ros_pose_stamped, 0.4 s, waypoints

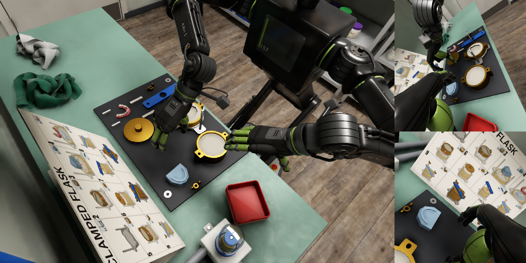R 576 38 1000, -1 -1 -100, 100 8 -1, 69, tips 15 5 125, 24 89 125, 6 89 125, -10 40 66, -22 39 60. L 461 243 1065, 2 0 -100, -32 95 0, 96, tips 15 29 114, 21 -122 114, 4 -122 115, -12 -123 112, -29 -119 90. Base. Camera 815 365 1618, -41 -40 -82, -76 64 7
right_pose: {position: {x: 0.5763, y: 0.0376, z: 1.0000}, orientation: {x: 0.677, y: 0.736, z: -0.008, w: 0.001}}
right_gripper: {position: 0.0693}
right_thumb: {thumb_x: 0.0150, thumb_y: 0.0049, thumb_z: 0.1246}
right_index: {index_x: 0.0238, index_y: 0.0894, index_z: 0.1254}
right_middle: {middle_x: 0.0060, middle_y: 0.0891, middle_z: 0.1254}
right_ring: {ring_x: -0.0100, ring_y: 0.0403, ring_z: 0.0660}
right_little: {little_x: -0.0218, little_y: 0.0391, little_z: 0.0596}
left_pose: {position: {x: 0.4613, y: 0.2430, z: 1.0647}, orientation: {x: -0.164, y: 0.986, z: 0.000, w: 0.010}}
left_gripper: {position: 0.0960}
left_thumb: {thumb_x: 0.0150, thumb_y: 0.0286, thumb_z: 0.1136}
left_index: {index_x: 0.0212, index_y: -0.1221, index_z: 0.1140}
left_middle: {middle_x: 0.0038, middle_y: -0.1223, middle_z: 0.1153}
left_ring: {ring_x: -0.0123, ring_y: -0.1228, ring_z: 0.1116}
left_little: {little_x: -0.0291, little_y: -0.1191, little_z: 0.0902}
base: {forward: 0.0000, left: 0.0000, turn_left: 0.000}

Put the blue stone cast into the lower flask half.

right_pose: {position: {x: 0.6103, y: 0.1095, z: 0.9678}, orientation: {x: 0.670, y: 0.743, z: -0.006, w: 0.003}}
right_gripper: {position: 0.0696}
right_thumb: {thumb_x: 0.0151, thumb_y: 0.0046, thumb_z: 0.1246}
right_index: {index_x: 0.0238, index_y: 0.0895, index_z: 0.1254}
right_middle: {middle_x: 0.0060, middle_y: 0.0889, middle_z: 0.1254}
right_ring: {ring_x: -0.0101, ring_y: 0.0401, ring_z: 0.0666}
right_little: {little_x: -0.0213, little_y: 0.0384, little_z: 0.0596}
left_pose: {position: {x: 0.4629, y: 0.2893, z: 1.0761}, orientation: {x: -0.277, y: 0.961, z: 0.001, w: 0.004}}
left_thumb: {thumb_x: 0.0149, thumb_y: 0.0289, thumb_z: 0.1134}
left_index: {index_x: 0.0211, index_y: -0.1223, index_z: 0.1139}
left_middle: {middle_x: 0.0038, middle_y: -0.1225, middle_z: 0.1153}
left_ring: {ring_x: -0.0122, ring_y: -0.1230, ring_z: 0.1115}
left_little: {little_x: -0.0292, little_y: -0.1191, little_z: 0.0902}
base: {forward: 0.0001, left: -0.0002, turn_left: 0.000}
